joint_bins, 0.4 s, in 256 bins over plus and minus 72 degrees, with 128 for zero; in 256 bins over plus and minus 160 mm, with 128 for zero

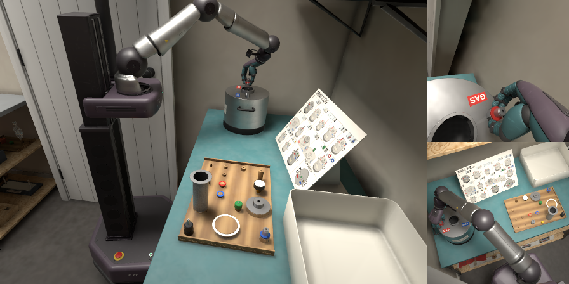R joints -17 57 0 57 -143 -77 68, 582 279 993, 0 0 -100, -46 89 0, 22, tips 15 27 124, 24 63 125, 6 63 125, -10 40 63, -21 39 57. Torso joints 735. Base. Camera 285 -992 1394, 9 85 -51, 100 -8 4

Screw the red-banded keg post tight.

118 106 118 169 152 185 168 19 128 128 128 128 128 128 128 128 128 128 128 126 128 128 126 128 128 128 128
